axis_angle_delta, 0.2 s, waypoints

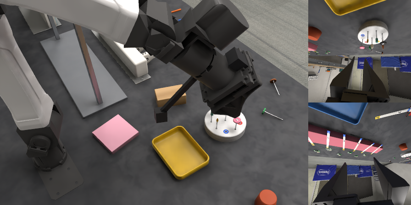R 327 -342 132, 54 29 -79, -52 85 -4, 75. L 396 111 98, 62 -31 -72, 51 85 7, 28. Camera 72 -157 552, 34 60 -73, 83 -56 -8

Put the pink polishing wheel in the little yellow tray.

left position: 0.6 0.5 -2.3; rotation: 0.35 0.59 0.73 1.4
